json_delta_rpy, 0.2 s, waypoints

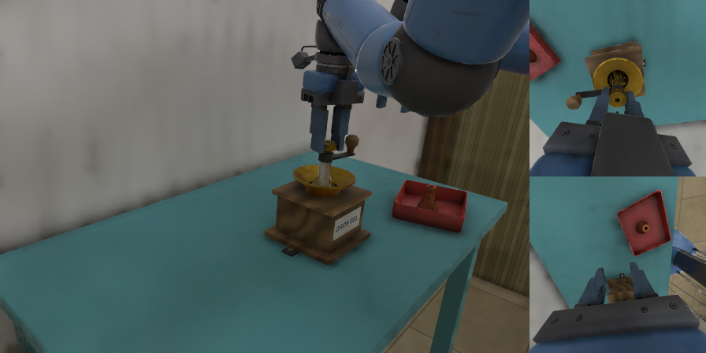R 558 -229 228, 0 0 -100, -97 -24 0, 44. L 510 -4 184, 0 0 -100, 15 99 0, 31. Base. Camera -11 501 391, 76 -55 -36, -57 -82 5

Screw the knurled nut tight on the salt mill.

{"right": {"position": {"x": 0.4, "y": 0.2, "z": -0.2}}, "left": {"position": {"x": 1.2, "y": 0.3, "z": 0.7}, "rotation": {"roll": 0.0, "pitch": 0.1, "yaw": 0.0}, "grip": 0.44}}
